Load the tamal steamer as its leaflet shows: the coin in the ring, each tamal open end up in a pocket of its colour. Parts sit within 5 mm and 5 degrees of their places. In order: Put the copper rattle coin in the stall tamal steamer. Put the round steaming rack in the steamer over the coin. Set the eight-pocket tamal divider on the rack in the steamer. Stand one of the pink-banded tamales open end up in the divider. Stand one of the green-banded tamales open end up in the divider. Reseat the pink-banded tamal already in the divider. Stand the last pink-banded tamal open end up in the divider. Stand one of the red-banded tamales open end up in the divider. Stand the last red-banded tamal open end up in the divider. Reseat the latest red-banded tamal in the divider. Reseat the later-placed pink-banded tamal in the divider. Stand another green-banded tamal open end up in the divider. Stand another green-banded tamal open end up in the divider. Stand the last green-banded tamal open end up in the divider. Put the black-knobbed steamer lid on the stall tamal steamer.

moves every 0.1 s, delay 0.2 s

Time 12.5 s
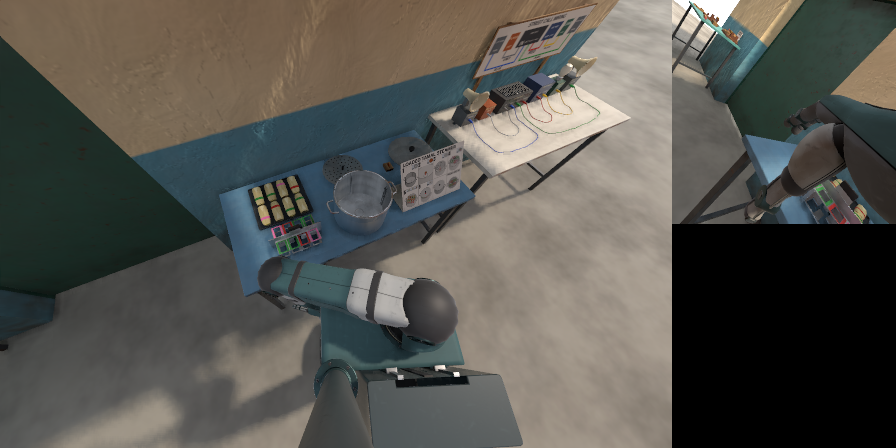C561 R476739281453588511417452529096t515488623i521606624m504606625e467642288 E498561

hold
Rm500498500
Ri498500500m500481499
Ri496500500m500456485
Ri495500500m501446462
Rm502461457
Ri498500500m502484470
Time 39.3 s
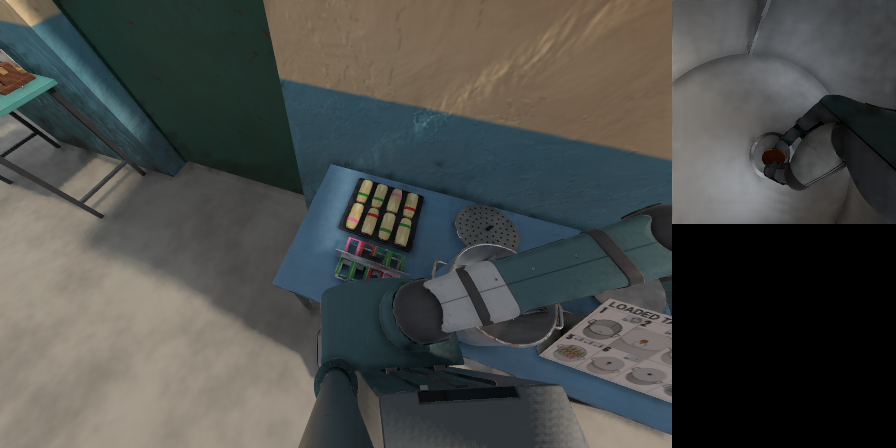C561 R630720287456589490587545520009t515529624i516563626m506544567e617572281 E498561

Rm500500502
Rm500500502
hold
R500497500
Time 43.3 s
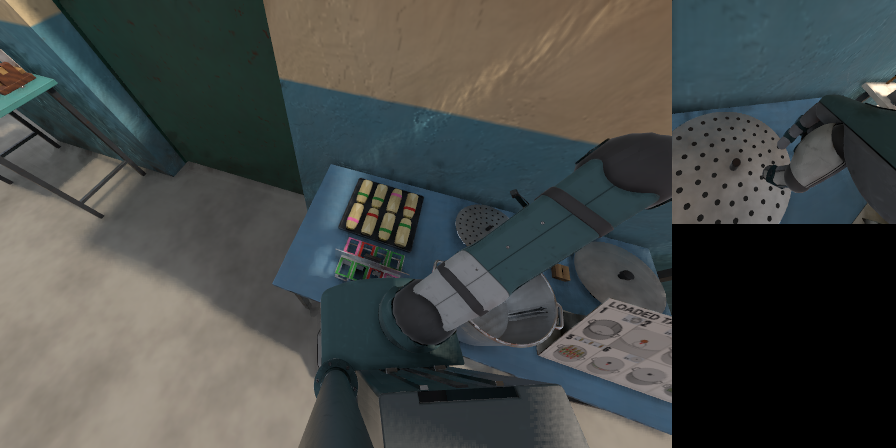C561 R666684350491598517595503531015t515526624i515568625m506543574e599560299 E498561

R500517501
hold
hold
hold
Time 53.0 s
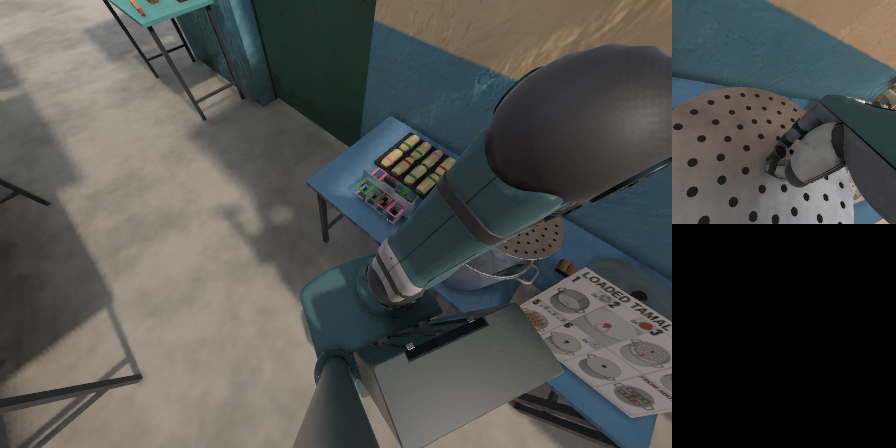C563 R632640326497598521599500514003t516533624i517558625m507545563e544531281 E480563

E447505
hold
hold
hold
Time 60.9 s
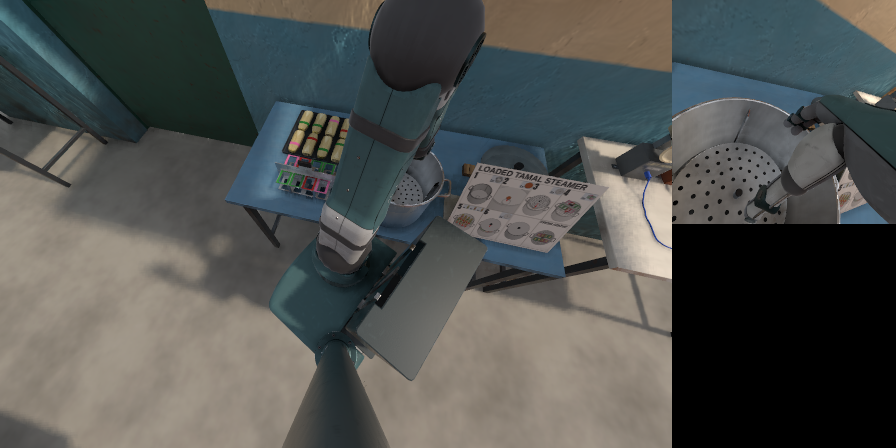C566 R566658379487598516578500563096t515488623i522605624m504605626e524534309 E449566

R464505522502493502500t500512500i500488500m500487500
R456506525502492503500t500512500i500488500m500487500
R452505525503491503500t500512500i500488500m500488500
R449506524503491503500t500512500i500488500m500488500
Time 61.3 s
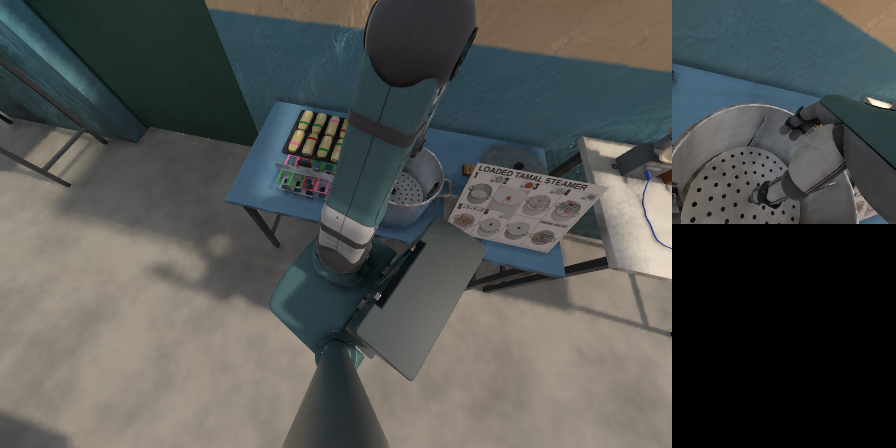C566 R558659385485597517573500568071t515503624i521588625m504591625e523535312 E449566

R447506521502490503500t500511500i500495500m500489500
R446506518502490503500i500496500m500495500
R445506514503491504500t500502500m500497500
R444506510503491504500t500499500m500500501
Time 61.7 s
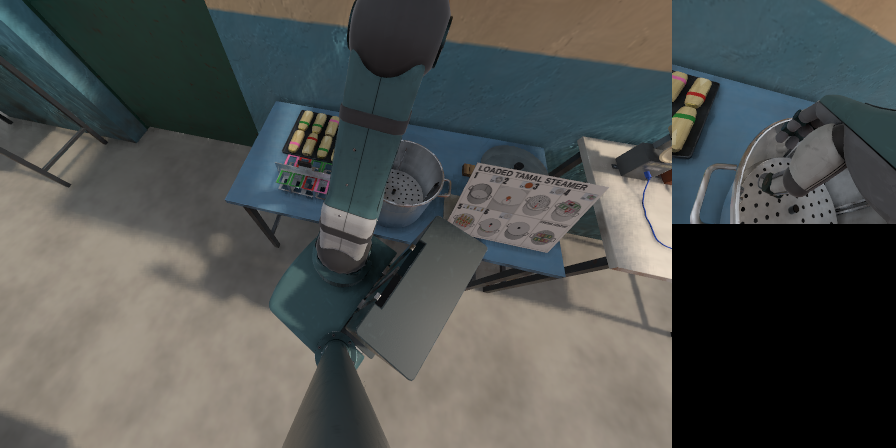C566 R538661394479596518564500577042t515517625i521574625m504575625e518536318 E449566

R444506506502490504500t500505499i500495499m500497500
R443507503502490504500t500501500i500499500m500499500
R443509502502490504500t500506499i500497499m500498499
R444510501502490504500t500499500i500502500m500501500
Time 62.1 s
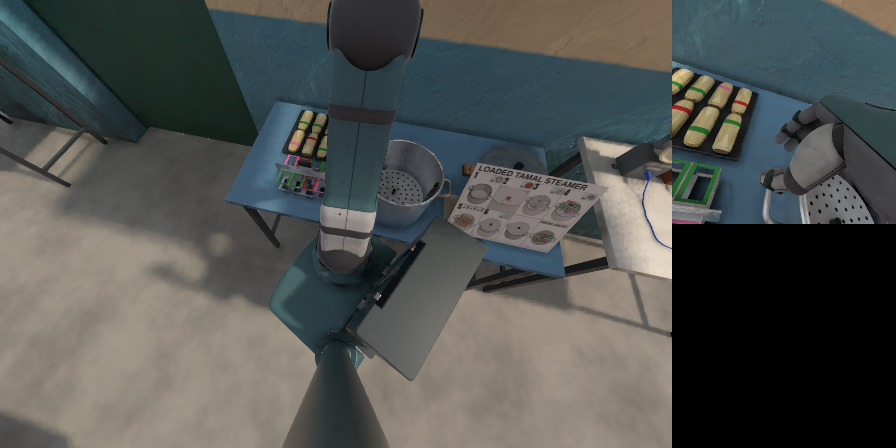C566 R516664399472594517553500585036t515521624i521571625m504573626e513538322 E449566

R445513501502491504500m500501500
R449515501501491504500
R461518501501493503500
R474518500501496502500
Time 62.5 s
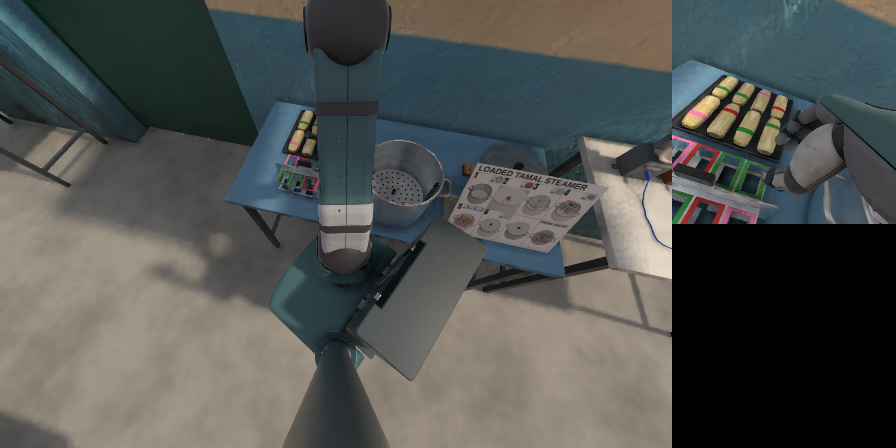C566 R497667399466593516542500591033t515523624i521570625m504572625e505540328 E449566

R486512500
R494504500500499501500
hold
hold
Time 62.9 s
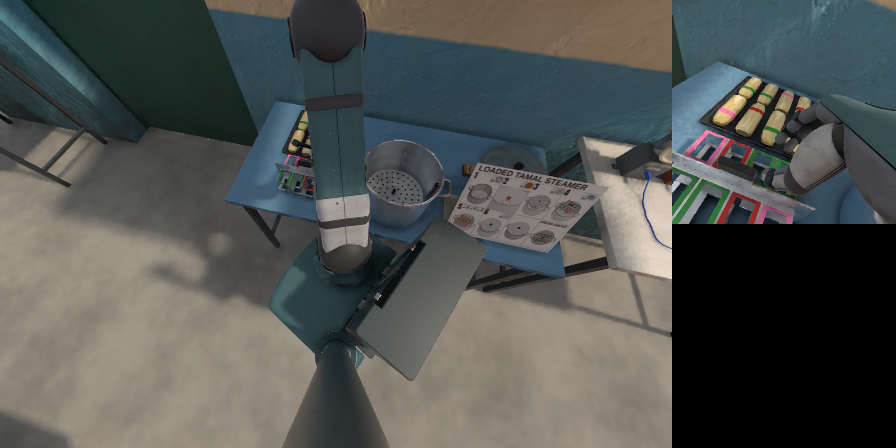C566 R483674400462591514534500594035t515522624i521572625m504572625e500545335 E449566

R493510502500498500500
R486520504500497500500
R483525504500497500500
R485523504500497500500
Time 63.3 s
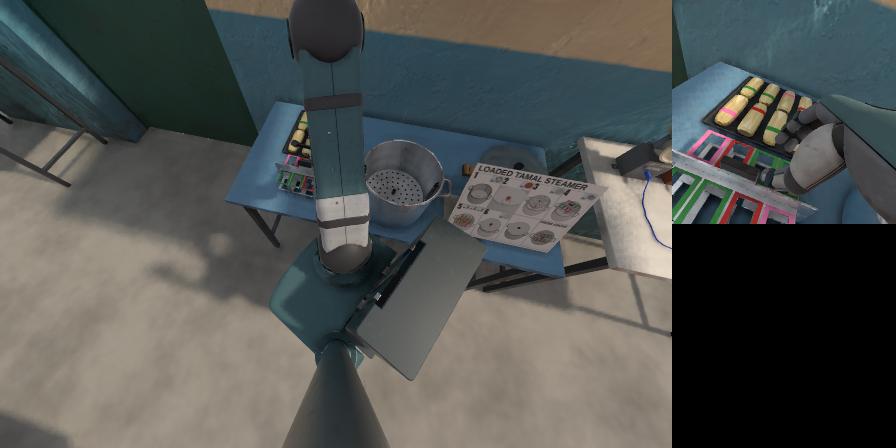C566 R481676400462591513533500594035t515522624i521572625m504572625e499546336 E449566

R487520503501497500500
R488517503
R490516503500498500500
R491514502500498500500
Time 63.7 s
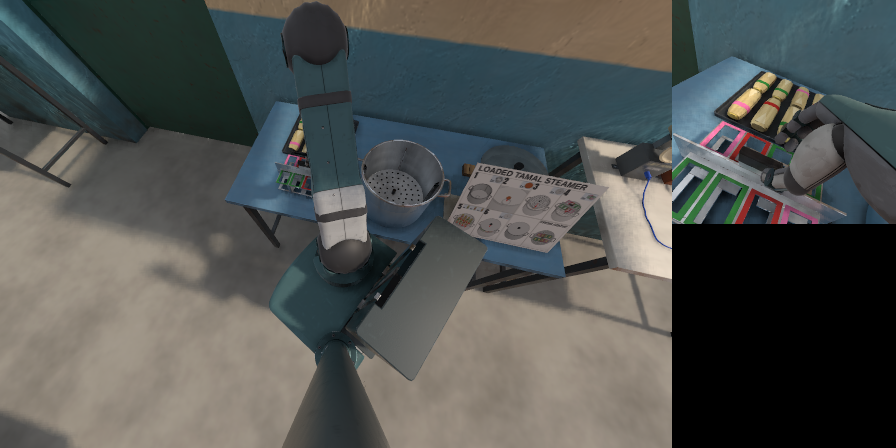C566 R475686402461591511528500596035t515522624i521572625m504572625e495554345 E449566

R494509501
hold
hold
hold
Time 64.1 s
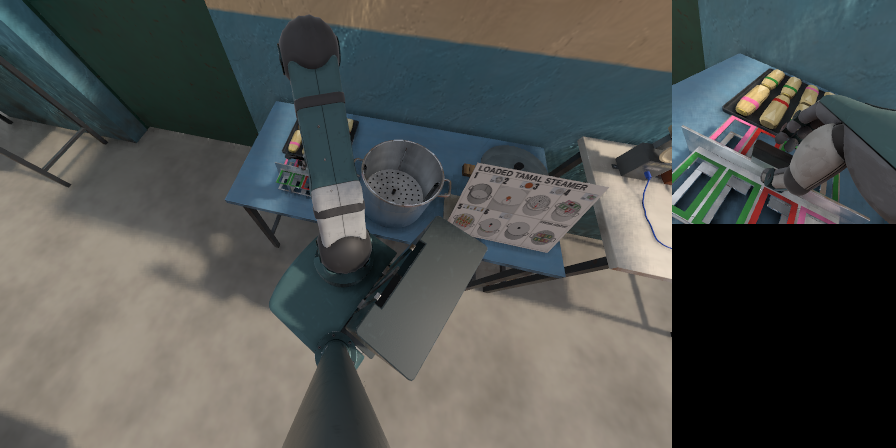C566 R471691402461591511526500597035t515522624i521572625m504572625e493559349 E449566

Rt500504500i500496500m500495500
hold
R500500500t500504500m500495500
Rt500503500i500496500m500495500
Rt500503500m500495500
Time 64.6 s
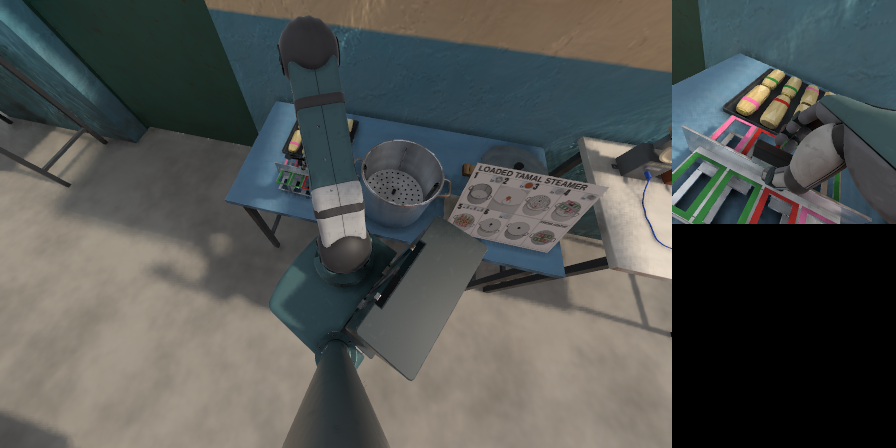C566 R471691403460591511526500597031t515524624i521570625m504570625e492559349 E449566

Rt500503500i500496500m500495500
Rt500503500i500496500m500495500
Rt500504500i500496500m500495500
Ri500496500m500495500
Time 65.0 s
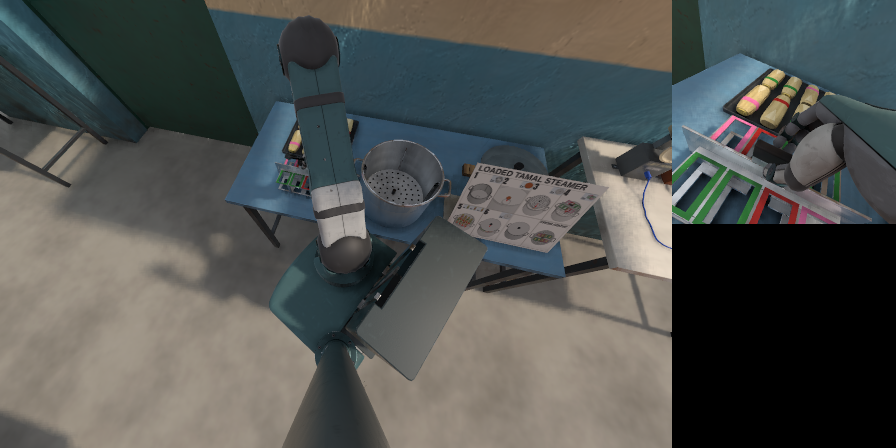C566 R471692403460591511526500597022t516527624i521565625m504563625e492559349 E449566

Rt499498500i500496500m500495500
Ri500496500m500495500
Ri500496500m500500499
Rt500499500i500496500m500501499
